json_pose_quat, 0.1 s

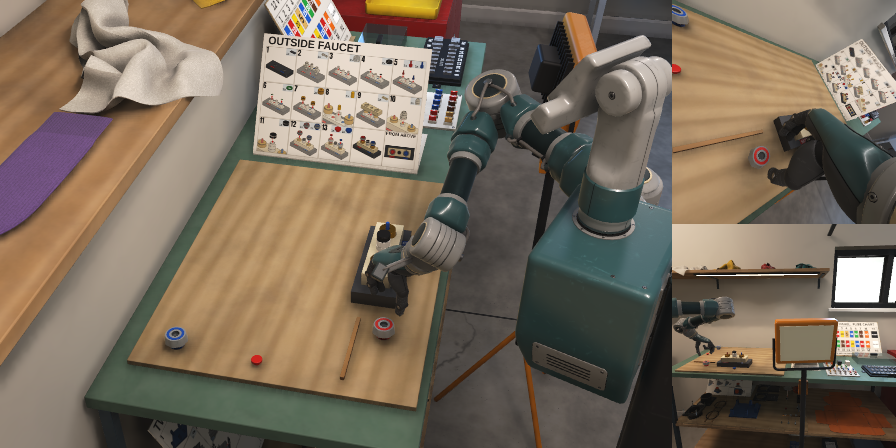R 411 -87 106, 1 -2 -100, 90 -43 2, 53, tips 15 13 125, 23 81 125, 7 81 125, -10 40 66, -22 39 59. Base. Camera -121 940 1152, 42 -67 -60, -85 -53 0
{"arm": {"position": [0.411, -0.087, 0.106], "rotation": [0.011, 0.845, 0.534, 0.000], "gripper": 0.053, "thumb": [0.015, 0.013, 0.125], "index": [0.023, 0.081, 0.125], "middle": [0.007, 0.081, 0.125], "ring": [-0.010, 0.040, 0.066], "little": [-0.022, 0.039, 0.059]}, "base": [0.000, 0.000, 0.000]}

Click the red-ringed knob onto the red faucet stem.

{"arm": {"position": [0.407, -0.075, 0.085], "rotation": [0.007, 0.845, 0.535, 0.000], "index": [0.023, 0.082, 0.125], "little": [-0.021, 0.039, 0.059]}}
